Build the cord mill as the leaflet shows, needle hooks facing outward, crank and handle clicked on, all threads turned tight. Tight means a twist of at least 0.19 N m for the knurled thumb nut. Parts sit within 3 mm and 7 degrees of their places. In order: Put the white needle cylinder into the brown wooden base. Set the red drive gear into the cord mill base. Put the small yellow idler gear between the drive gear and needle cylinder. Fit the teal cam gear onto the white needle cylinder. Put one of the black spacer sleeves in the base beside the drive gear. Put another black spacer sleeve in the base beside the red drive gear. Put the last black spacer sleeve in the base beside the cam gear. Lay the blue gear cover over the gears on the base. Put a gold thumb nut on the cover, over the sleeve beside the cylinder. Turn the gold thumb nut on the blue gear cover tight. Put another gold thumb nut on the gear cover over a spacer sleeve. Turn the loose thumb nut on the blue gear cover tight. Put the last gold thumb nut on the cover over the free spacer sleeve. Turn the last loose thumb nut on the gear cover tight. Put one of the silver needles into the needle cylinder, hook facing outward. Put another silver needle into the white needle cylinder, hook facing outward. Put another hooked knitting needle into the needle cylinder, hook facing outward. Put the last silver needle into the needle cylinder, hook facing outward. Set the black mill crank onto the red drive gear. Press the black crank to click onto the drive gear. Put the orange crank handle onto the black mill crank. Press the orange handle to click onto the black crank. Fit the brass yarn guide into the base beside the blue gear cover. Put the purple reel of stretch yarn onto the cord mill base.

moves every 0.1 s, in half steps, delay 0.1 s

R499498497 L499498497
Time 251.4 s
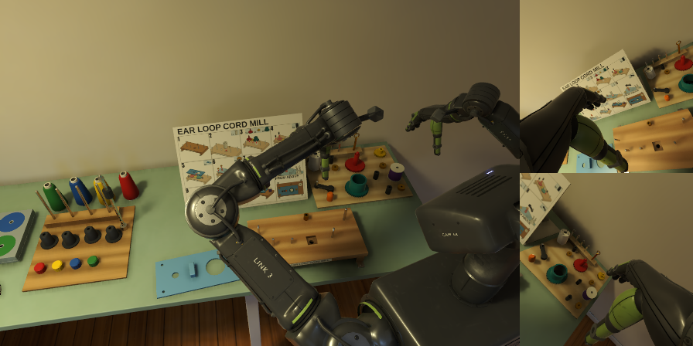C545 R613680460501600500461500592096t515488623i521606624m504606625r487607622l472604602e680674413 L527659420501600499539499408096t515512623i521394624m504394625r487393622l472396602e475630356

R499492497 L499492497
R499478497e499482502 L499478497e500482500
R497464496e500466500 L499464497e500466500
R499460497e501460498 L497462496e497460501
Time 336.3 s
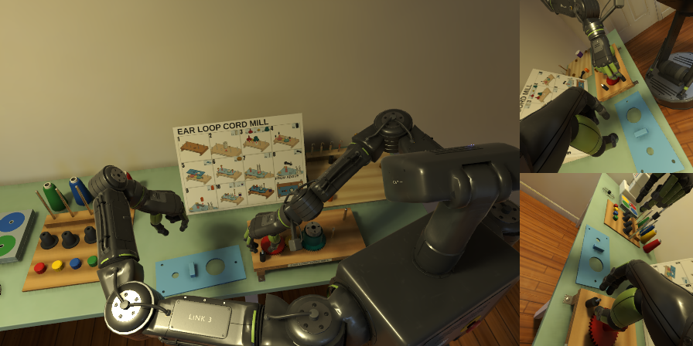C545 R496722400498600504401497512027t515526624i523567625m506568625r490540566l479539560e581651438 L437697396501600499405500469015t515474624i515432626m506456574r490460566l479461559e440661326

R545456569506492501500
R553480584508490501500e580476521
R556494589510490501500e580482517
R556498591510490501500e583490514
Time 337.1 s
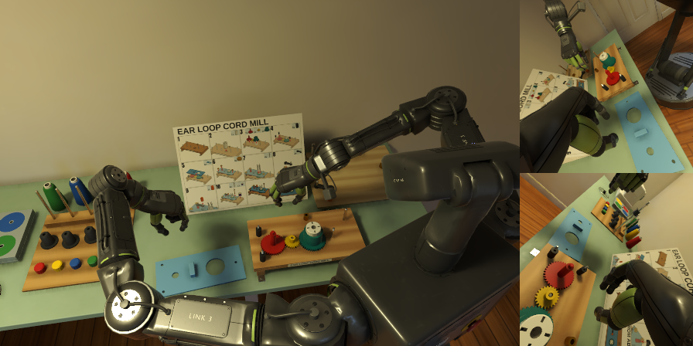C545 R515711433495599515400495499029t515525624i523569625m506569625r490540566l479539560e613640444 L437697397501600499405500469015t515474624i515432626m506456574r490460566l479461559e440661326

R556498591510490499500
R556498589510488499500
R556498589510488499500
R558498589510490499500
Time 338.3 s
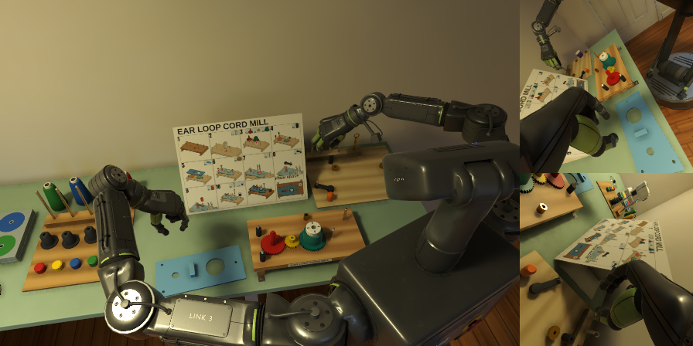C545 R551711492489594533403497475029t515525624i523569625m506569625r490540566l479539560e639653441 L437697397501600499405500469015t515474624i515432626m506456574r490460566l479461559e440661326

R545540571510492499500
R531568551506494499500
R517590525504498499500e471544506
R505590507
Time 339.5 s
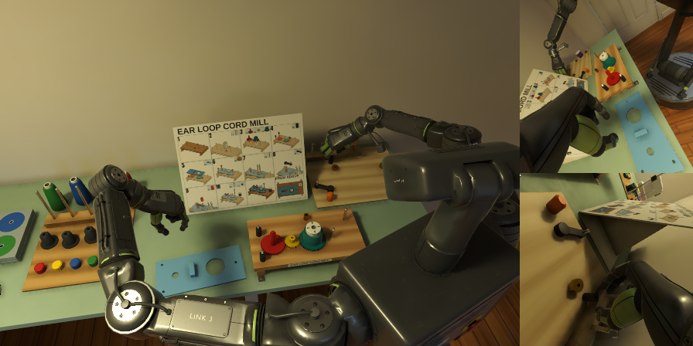C545 R561736509487591538405500469029t515525624i523569625m506569625r490540566l479539560e631670443 L437697397501600499405500469015t515474624i515432626m506456574r490460566l479461559e440661326

R497528495t500505500i500496500m500495500
R498530498
R500526498500500500500m500495500
R500514498t500504500i500496500m500495500
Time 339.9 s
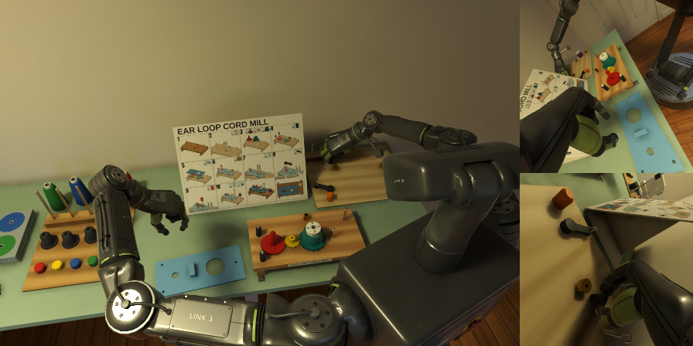C545 R560742509487592538405500469022t515529624i523565625m506565625r490540566l479539560e629673442 L437697397501600499405500469015t515474624i515432626m506456574r490460566l479461559e440661326

Rt500503500m500495500
Rt500503500i500496500m500495500
Rt500504500i500496500m500495500
Rt500504500i500496500m500497500
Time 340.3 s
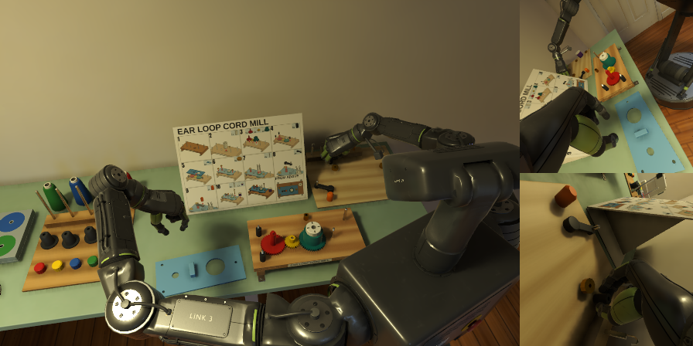C545 R560743509487592538405500469014t515532624i523562625m506560626r490540566l479539560e628675442 L437697397501600499405500469015t515474624i515432626m506456574r490460566l479461559e440661326

Rt500499500i500496500m500500499
Rt500504499i500499500m500497499
Rt501511497i499497499m500494498r500501498l500501498
Rt502515495i499497498m500493497r500500497l501500497
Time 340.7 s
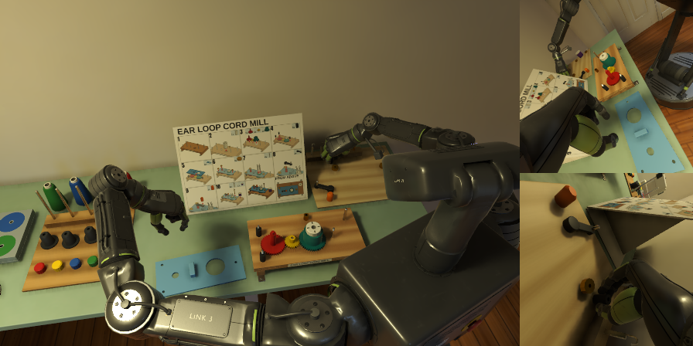C545 R560743509487592538405500469013t515532625i524559626m506559626r490540566l479539560e628674442 L437697397501600499405500469015t515474624i515432626m506456574r490460566l479461559e440661326

Rt501513496i499496498
Rt501512496i499494498m499493497r500500497l501500497
Ri499493498r500500497
Rl500500497
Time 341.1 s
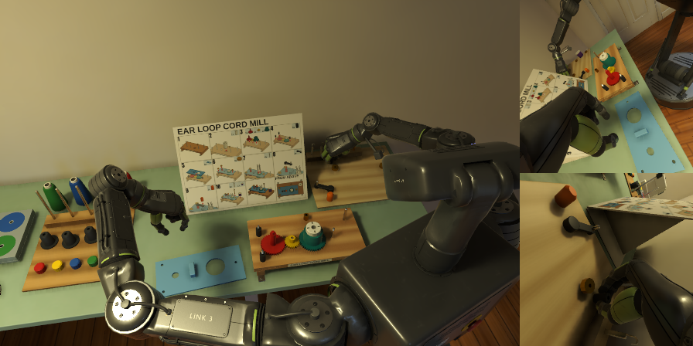C545 R560743509488592538405500469010t516534624i523560625m506558625r490540562l479539556e628674442 L437697397501600499405500469015t515474624i515432626m506456574r490460566l479461559e440661326

Rt500512496i499493498m500493497r500500497l500500498
Rl500500498
R501498496r500501497l500501498
hold
R500498498
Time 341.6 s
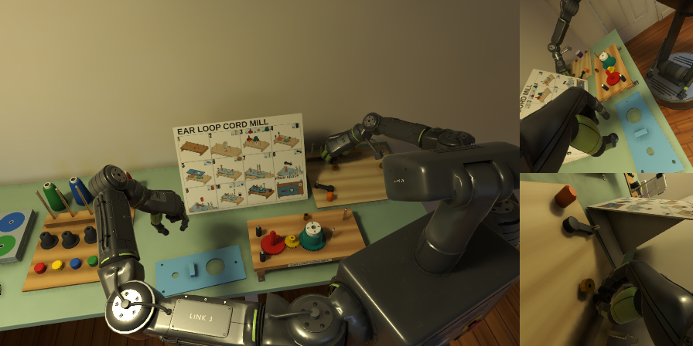C545 R560743509487592538405500469010t516534624i524560625m506558625r491540559l479540553e628674442 L437697397501600499405500469015t515474624i515432626m506456574r490460566l479461559e440661326

Rr499501498l500501499
hold
R499488492498502500500
R497468479496508499500
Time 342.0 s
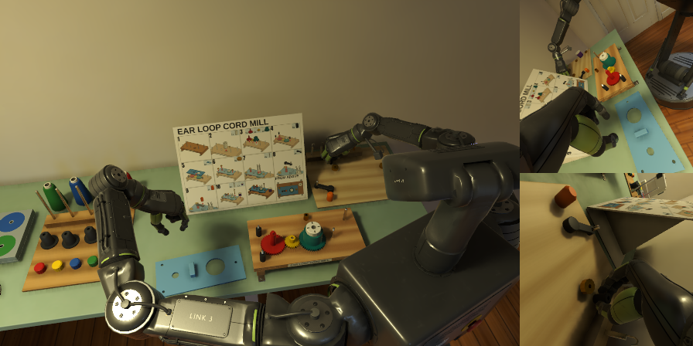C545 R560743509488592538405500469010t516534624i524560625m506558625r490541557l479541552e628674442 L437697397501600499405500469015t515474624i515432626m506456574r490460566l479461559e440661326

R495458461496520499500t499512496r500502499l500501499e542452500
R492458440492532501500e551436495
R490466428490538503500
R489476432492534503500t500515495i499492497m500492496
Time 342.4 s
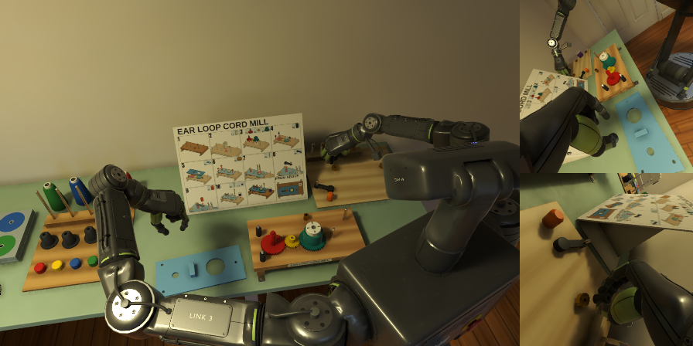C545 R559737501493593536401499483010t515534624i524560625m506558625r490543556l478542551e637665442 L437697397501600499405500469015t515474624i515432626m506456574r490460566l479461559e440661326

R490482442494528501500t500516495m500491496
R491484450494526501500
R491486450492526501500
R493486447492526499500e503472496
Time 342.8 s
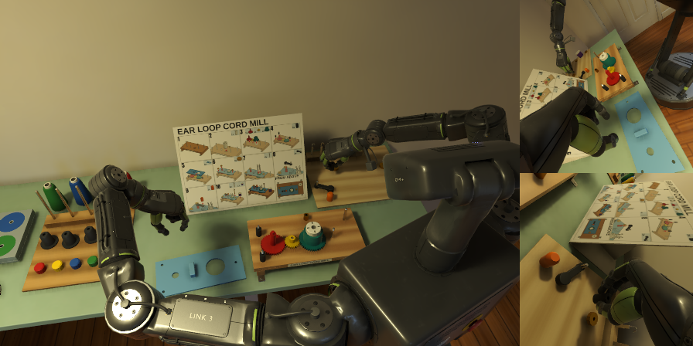C545 R557733488500595533400498505009t515534624i524559625m507558625r490543556l478542551e640652441 L437697397501600499405500469015t515474624i515432626m506456574r490460566l479461559e440661326

R492484444494528499500e513506496
R493482447496530499500e521526495
R492480442496534499500e512522498
R488478426496542497500e489514505
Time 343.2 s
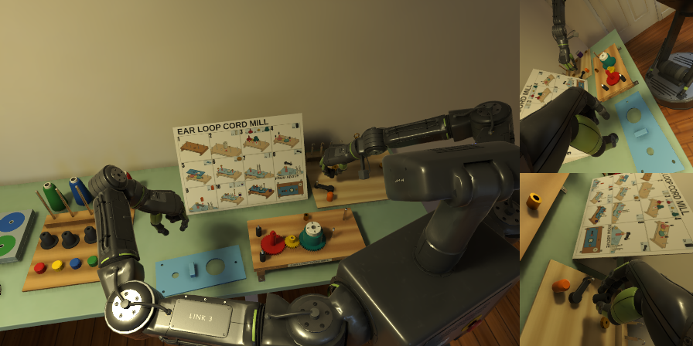C545 R555730476506596528403499525009t515534624i524559625m507558625r490543556l478542551e642651440 L437697397501600499405500469015t515474624i515432626m506456574r490460566l479461559e440661326

R482474409498550498500e468506512
R482470400498554498500e447500517
R482470400499554496500
R484472399501554492500
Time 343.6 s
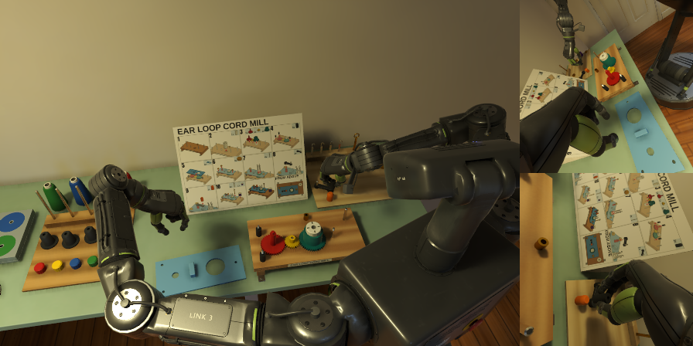C545 R552724458516596522418501557009t515534624i524559625m507558625r490543556l478542551e637652442 L437697397501600499405500469015t515474624i515432626m506456574r490460566l479461559e440661326

R484472399503554492500e376488517
R484474397503552490500e358478506
R484474399506552489500e348468493
R485480403506550489500e344456472
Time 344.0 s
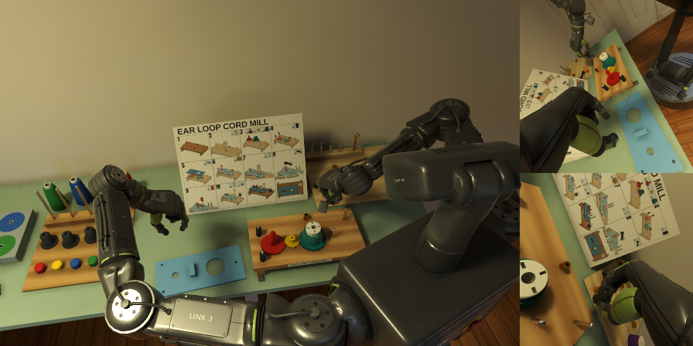C545 R549718437528595516446502584009t515534624i524559625m507558625r490543556l478542551e613650445 L437697397501600499405500469015t515474624i515432626m506456574r490460566l479461559e440661326

R488492413506544489500e360452460
R494508441505530491500e396468461
R498520467503518494500e437484473
R502516488
